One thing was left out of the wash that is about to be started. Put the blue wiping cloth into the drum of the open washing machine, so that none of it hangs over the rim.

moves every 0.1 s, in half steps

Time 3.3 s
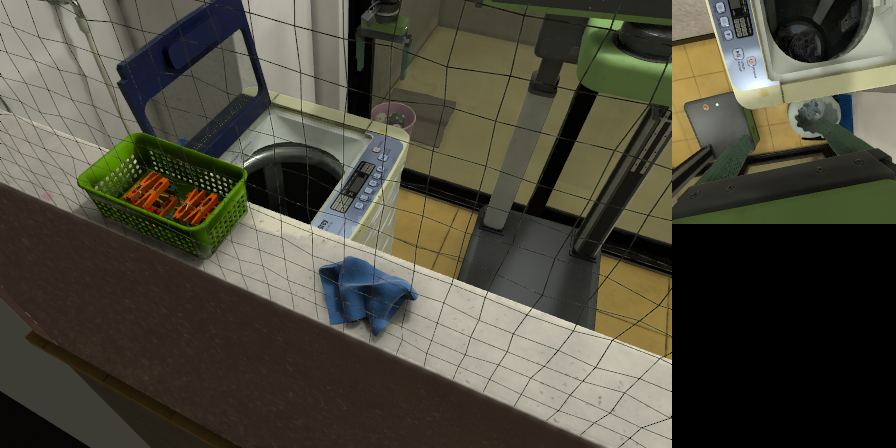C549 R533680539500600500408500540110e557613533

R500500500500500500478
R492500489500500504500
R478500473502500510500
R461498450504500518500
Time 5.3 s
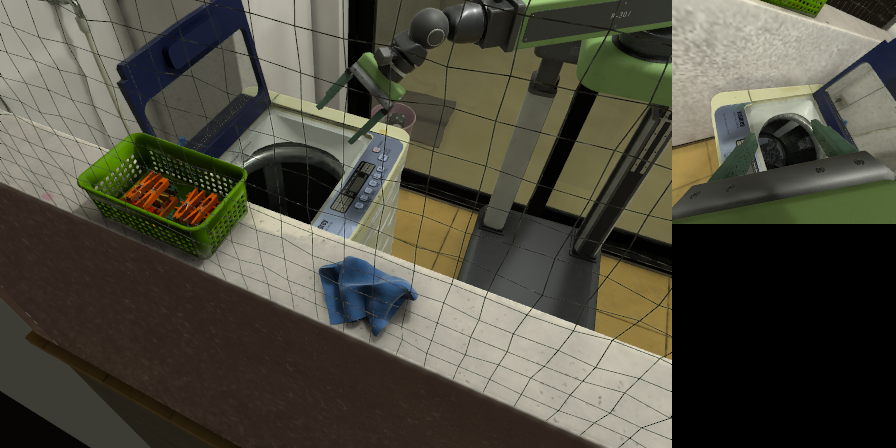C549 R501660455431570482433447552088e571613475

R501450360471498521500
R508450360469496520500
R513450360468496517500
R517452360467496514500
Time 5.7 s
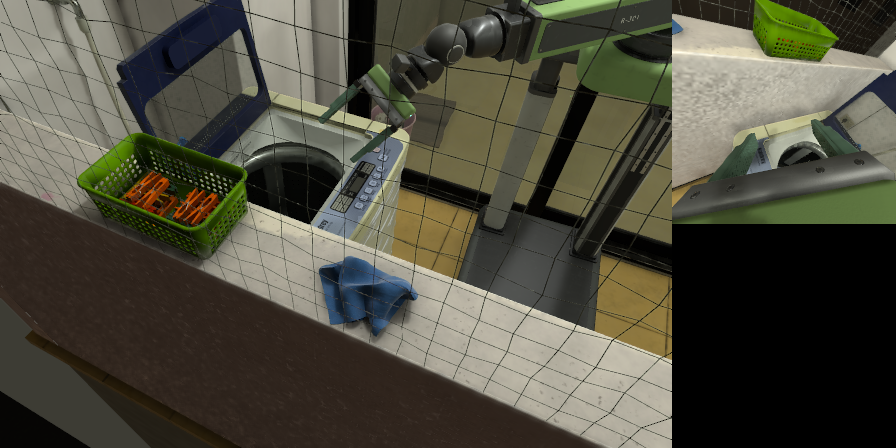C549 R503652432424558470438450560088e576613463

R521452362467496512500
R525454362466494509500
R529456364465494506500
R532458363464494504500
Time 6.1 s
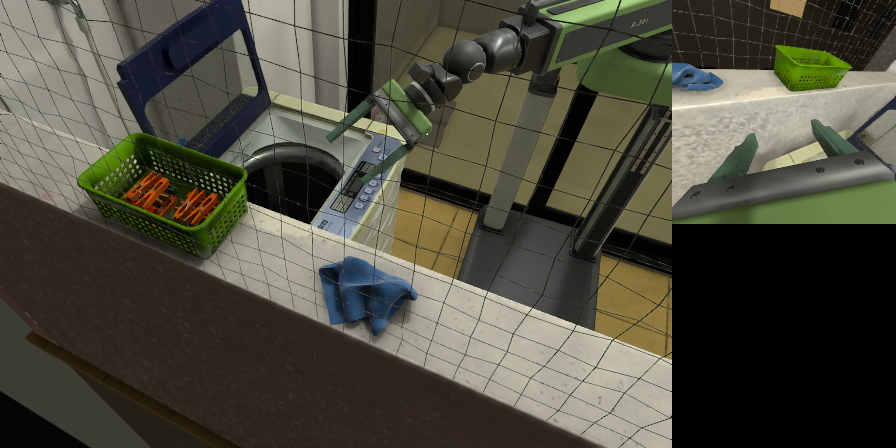C549 R507645409422547459439459568088e580613451

R536460363465494502500
R539462362464494499500
R542466361464494495500
R543470362463494492500
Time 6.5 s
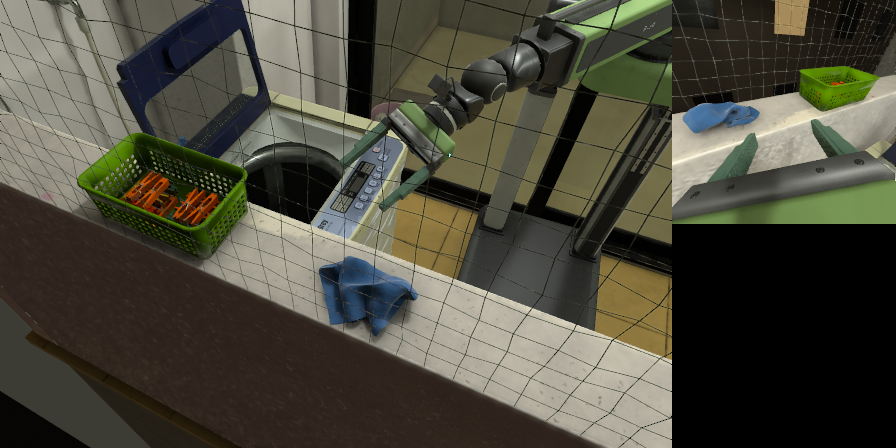C549 R513639387424539448437474573088e584613438

R543476362465492488500
R543480371468494488500
R538486385472494485500
R532490406478496486500
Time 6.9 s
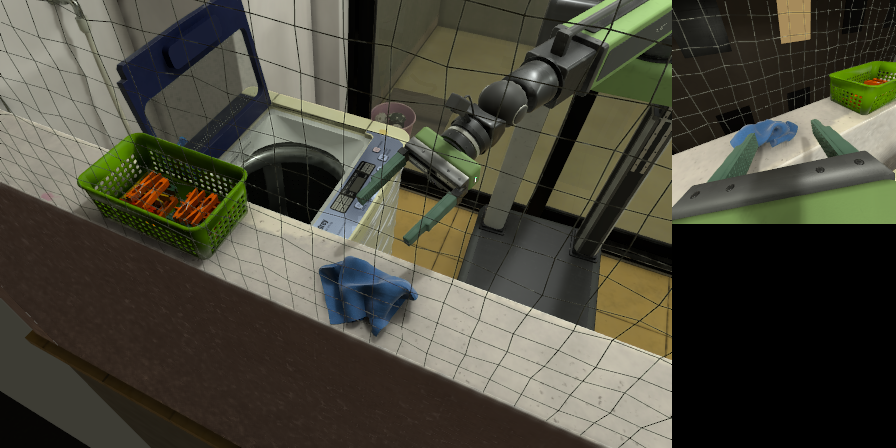C549 R520636366428534439433492574088e587613424

R524494424483496489500
R515496449489498492500
hold
hold
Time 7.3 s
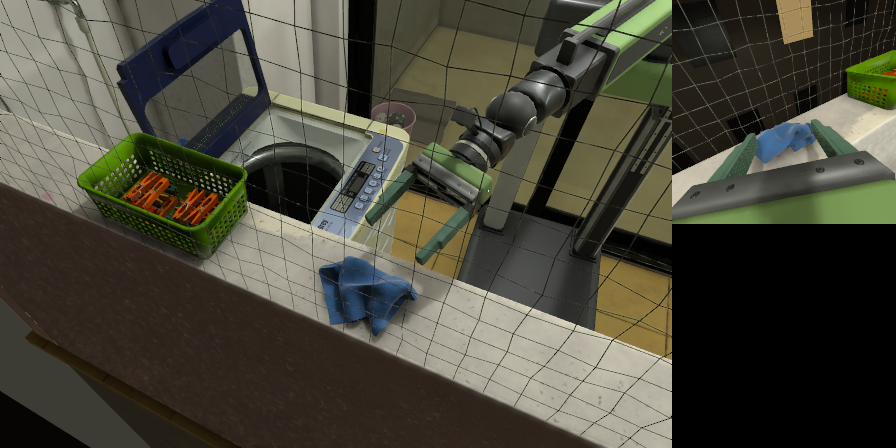C549 R523636358430533437433500574088e588613417

R501500498
hold
hold
R490502485501498498500
R476508472504498497500
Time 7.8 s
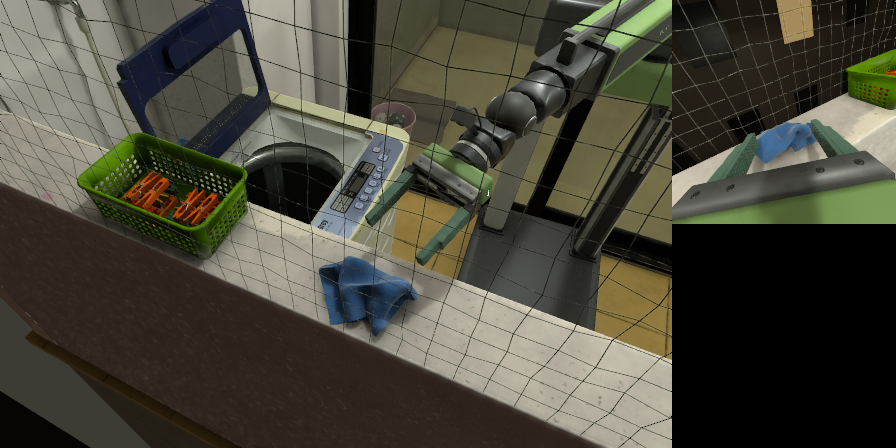C549 R522636357431534436432500574088e587613417

R462520453507498495500
R454534442511498488500
R454550442516498483500
R460562452520498479500
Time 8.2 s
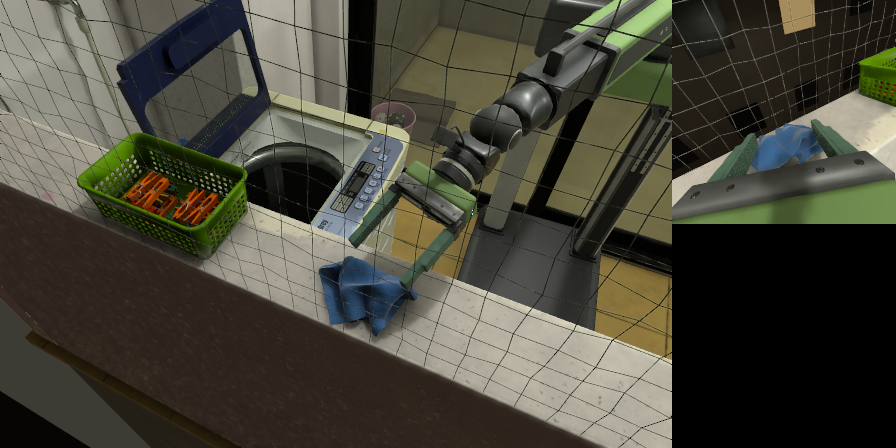C549 R516641349433541437432500573088e579613408

R472562467520498479500
R483554480517500480500
R493542492515500485500
R497530496510500489490
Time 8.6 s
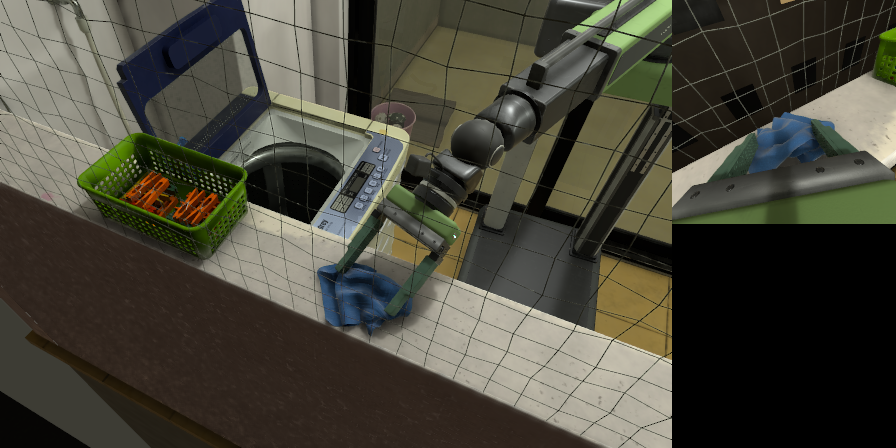C549 R512650345439554442431500573088e571613400

R498518499506500492490
R498510499503500495490
R498504499501500498490
R500504500501500498490
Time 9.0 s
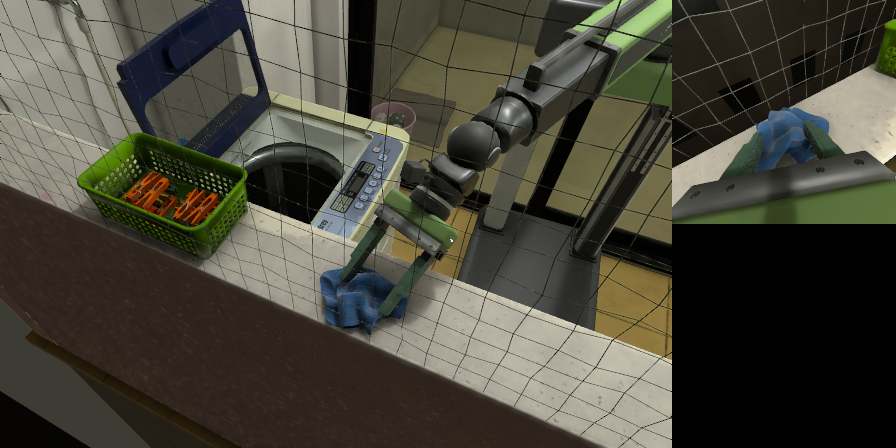C549 R512652345441557443431500572068e570613399

R499504497500500500490
R499502497500500500490
R499502497500500500490
R498504499501500498490
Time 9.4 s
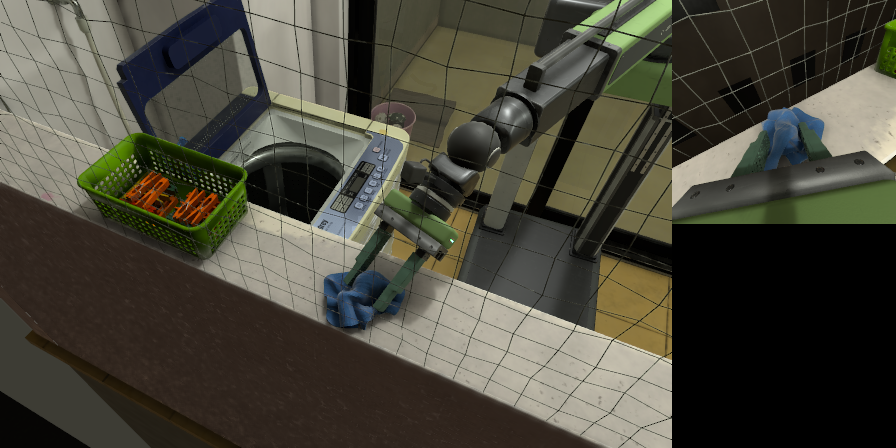C549 R512652344440557443431500572049e570613399

R500504500501500498490
R500502500501500498490
R498502499500500500490
R499502497500500500490
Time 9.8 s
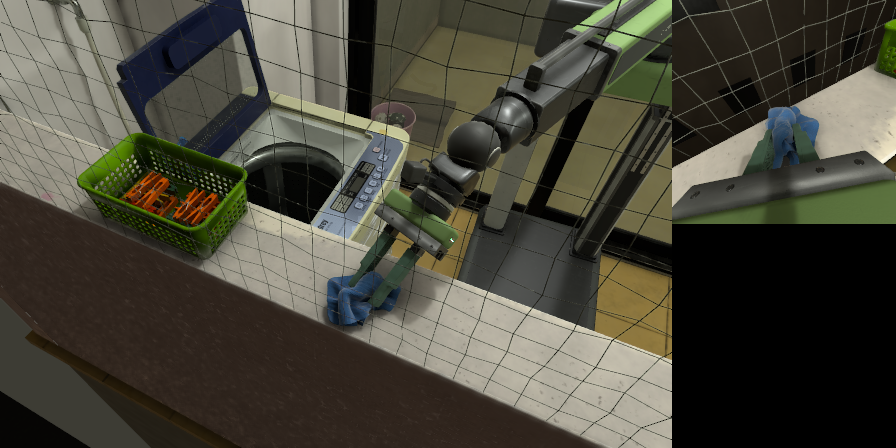C549 R512652345441557443431500572029e570613399

R499504497501500498490
R499504497501500498490
R498504499501500498490
R498504499500500500492
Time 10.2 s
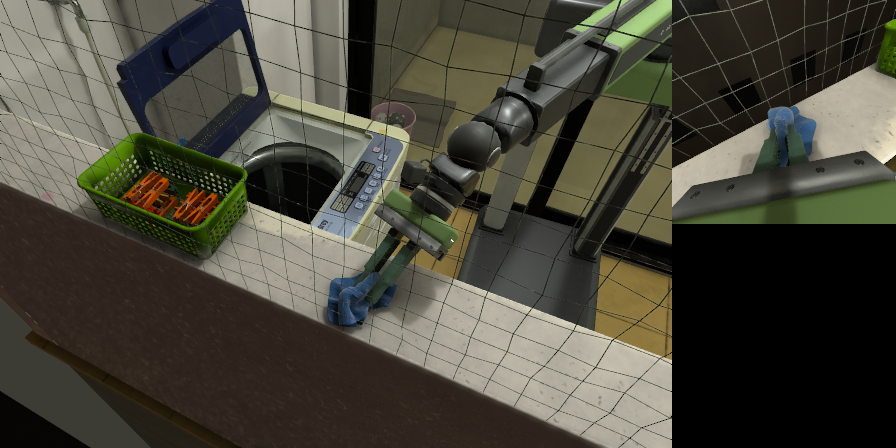C549 R512652344441557443431500572013e570613399

R498504499500500500493
hold
R498504499
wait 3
R496496498498502504500
R494484499494502506500
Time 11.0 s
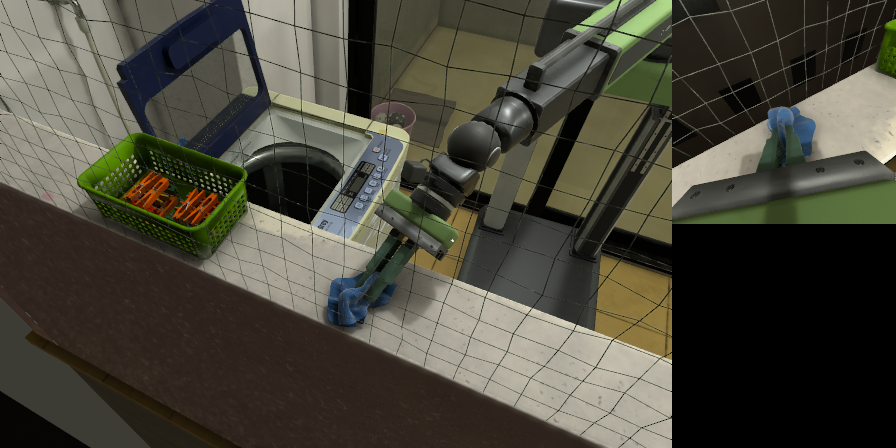C549 R512651344440557443431500572008e570613399

R496468500489502512500
R501450503483500518500
R509434509479500523500
R515424515476500528500
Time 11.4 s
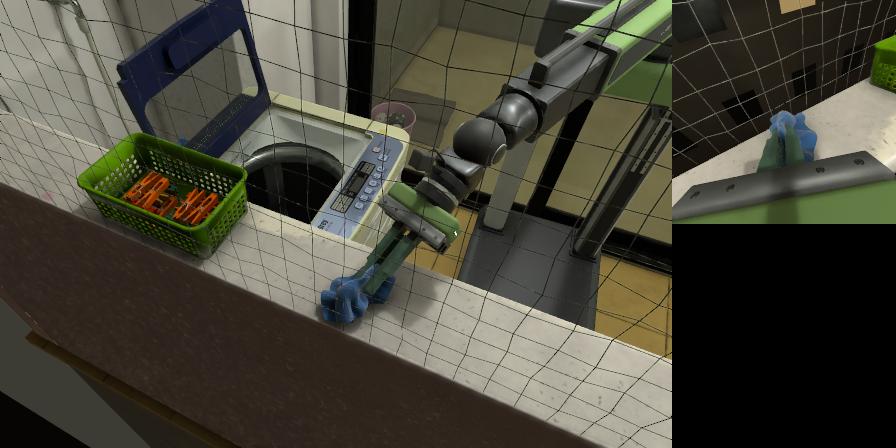C549 R512646345436549440432500573007e573613402

R525418522473500529500
R532414528473500529500
R537424533478500525500
R535438532483500520500
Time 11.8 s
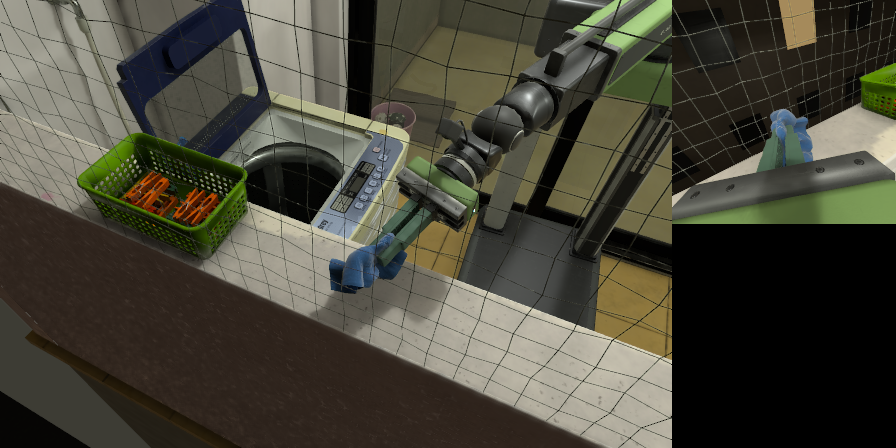C549 R516632349430528434432500573007e582613410

R525460522489500512500
hold
hold
hold
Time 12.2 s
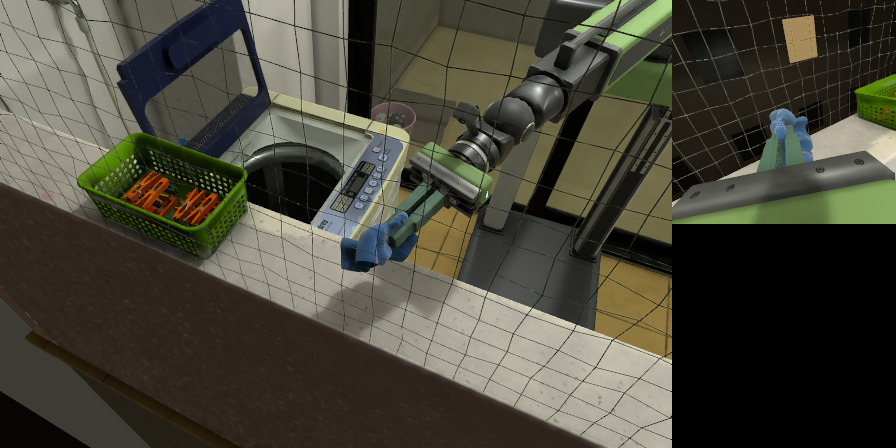C549 R520627352429520433432500573007e586613414

R500498500500500500500
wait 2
R486500518500502500500
R471500537500506500500
R453502563500510500500
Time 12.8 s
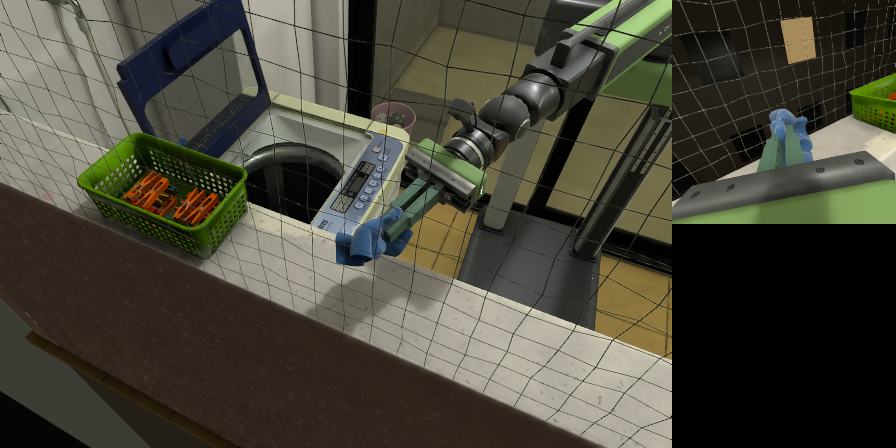C549 R517627355427520434433500574007e585613415

R441504582501514498500
R429508600502516496500
R422512613503518495500
R419516623505520496500
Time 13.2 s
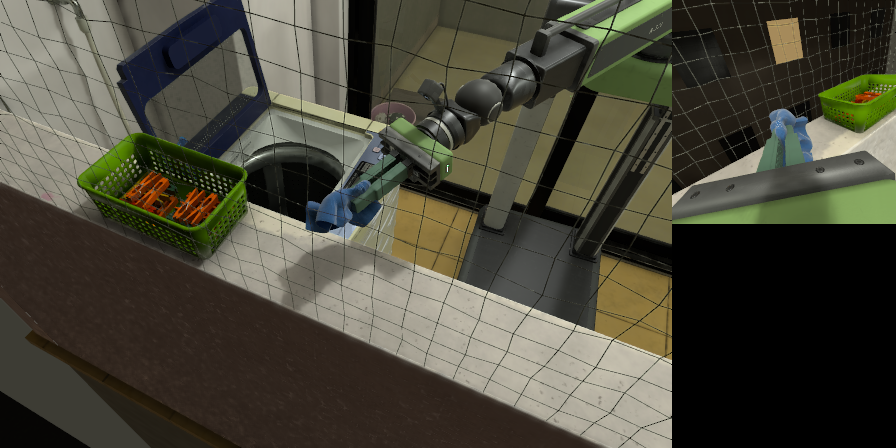C549 R505628371422522441440500580007e578613425

R419520624506520494500
R420524625506522492500
R420530625508522489500
R422536626509522487500
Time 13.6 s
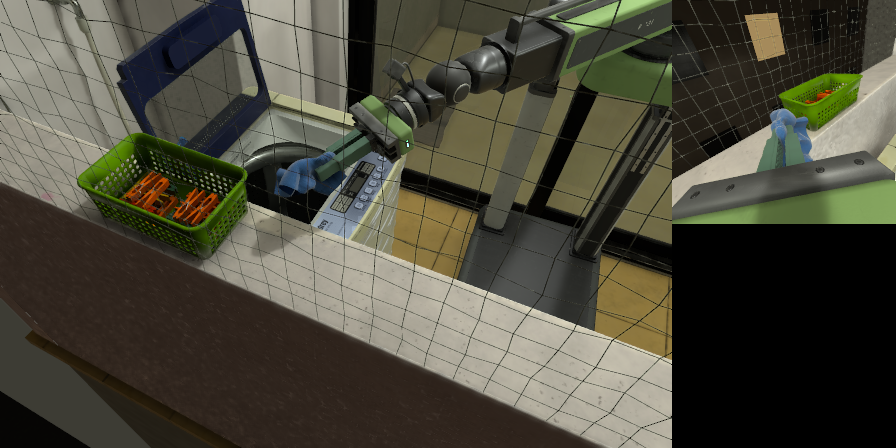C549 R492632392417528451449500586007e570613436

R425540625508520484500
R427546625509520482500
R432550625509520480500
R435556624510520476500
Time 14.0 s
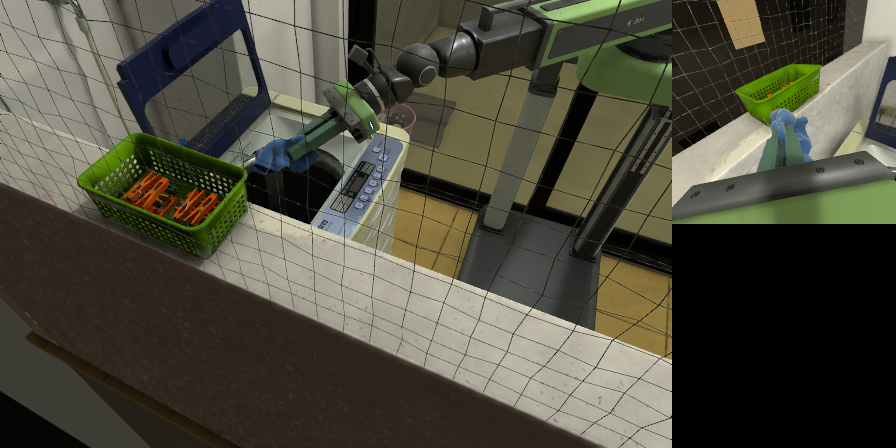C549 R482639410416538461457500590007e560613447

R437560623511520474500
R441564625513518471500
R444568624512518468500
R451572623512518465500
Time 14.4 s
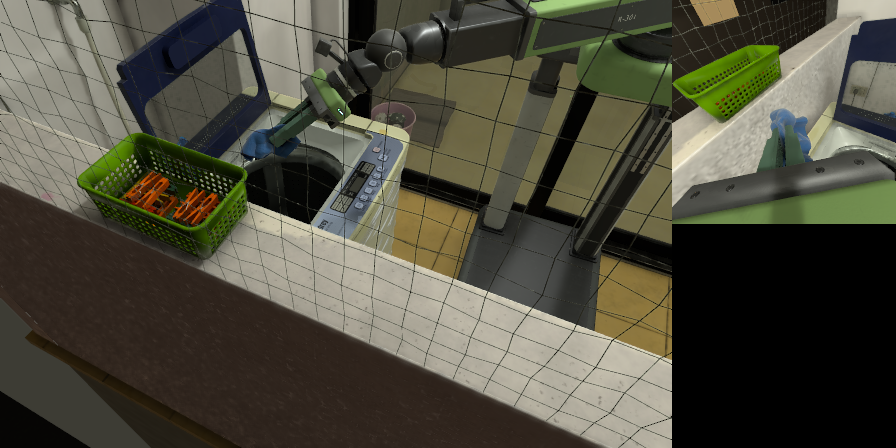C549 R470650433421555473468500595007e549613458

R456574622512518461500
R463578621513518459500
R469578619513518455500
R476576614511516454500
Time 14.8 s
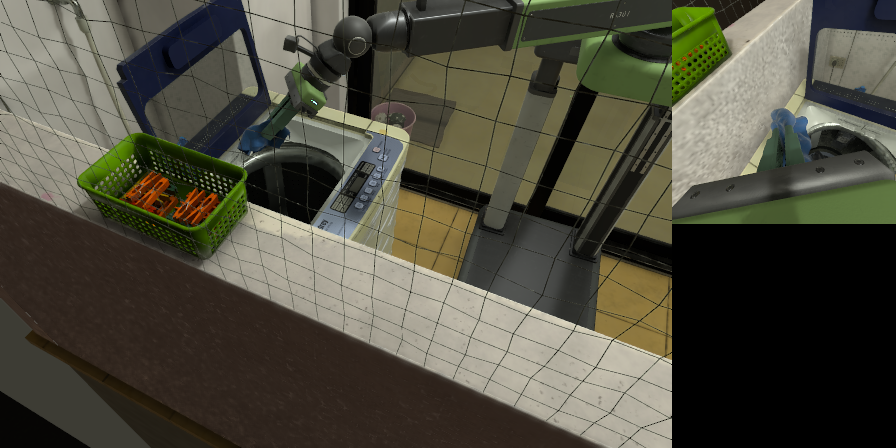C549 R464663453434573484477500597007e535613468

R482570608511516454500
R490564601509514453500
R495558595510514451500
R503552588508512450500
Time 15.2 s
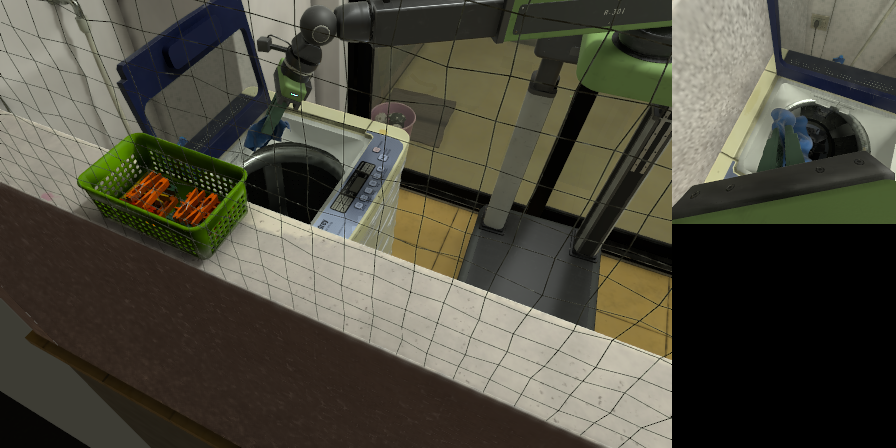C549 R462672468452587492484500599007e519613477

R507546581508510450500
R512538576506510451500
R515528571505510453500
R515520562505508455500
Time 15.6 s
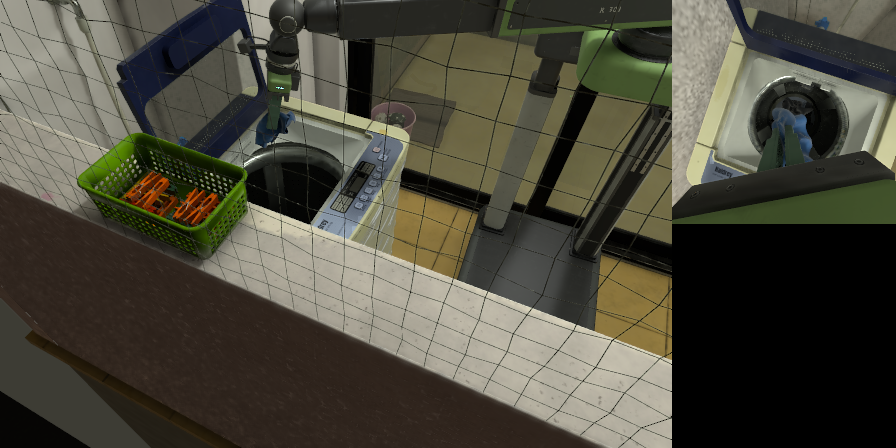C549 R464679481478597497490500600007e504613485

R514512550504506462500
R512506538503504468500
R510502528501504476500
hold
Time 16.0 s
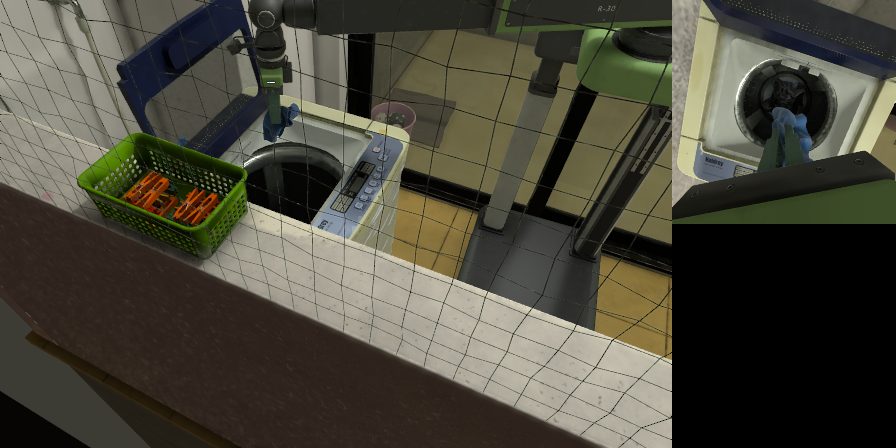C549 R466680489498600500493500600007e493613491

hold
R502500501
R500500500
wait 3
R500506500e498508499
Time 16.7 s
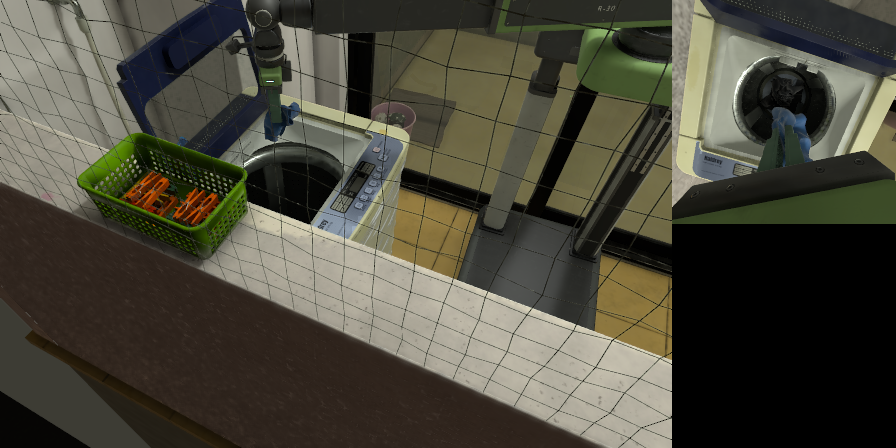C549 R466680490500600500494500600007e491613491

R500516500e498516499
R500528500e498528499
R500538500e498538499
R500546500e498546499
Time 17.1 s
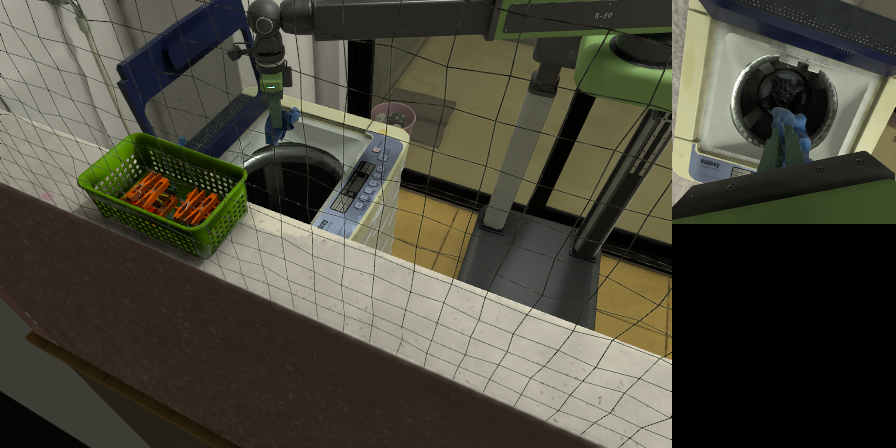C549 R466685490500600500494500600007e491617491

R500556500e498552499
R498564499e498556499
R498570499e498558499
R500572500e498558499
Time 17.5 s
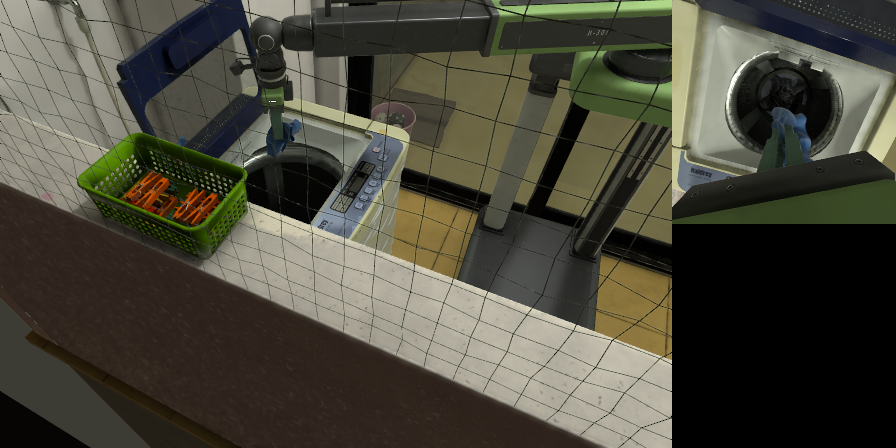C549 R466694490500600500494500600007e491626491

R501572498e498558499
R500570500e498558499
R500572500e498558499
R500572500e498558499
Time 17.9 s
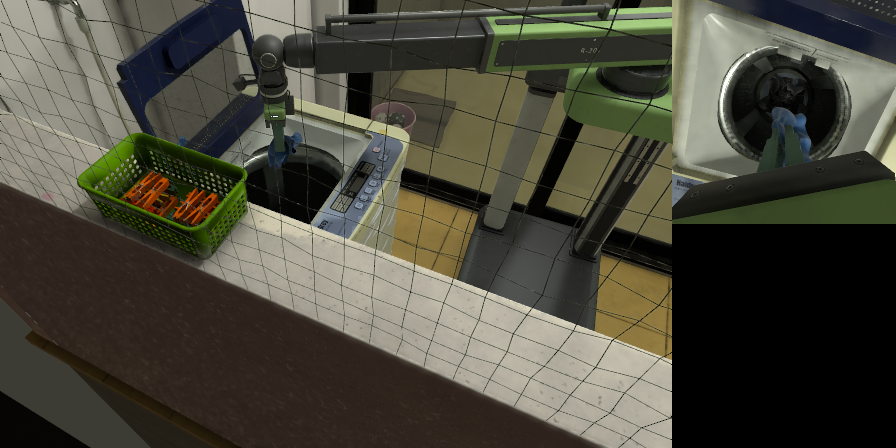C549 R466704490500600500494500600007e491636491

R500572500e498558499
R500572500e498558499
R500572500e498558499
R500572500e498558499
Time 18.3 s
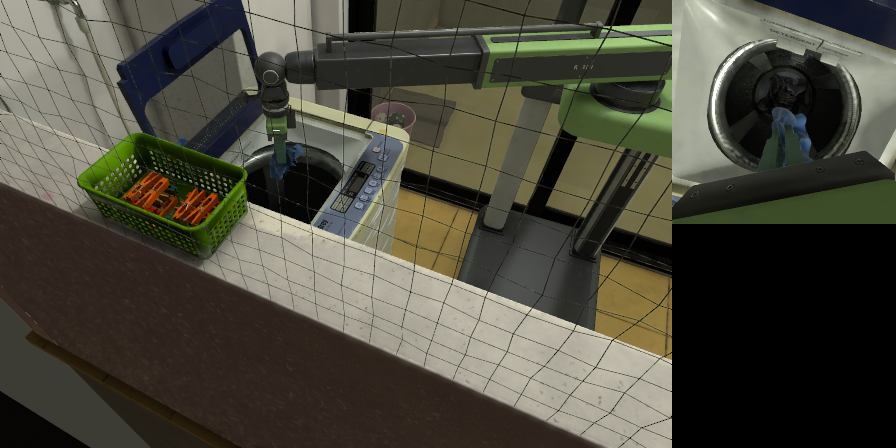C549 R466714490500600500494500600007e491646491

R500572500e498558499
R500572500e498558499
R500572500e498558499
R500572500e498558499
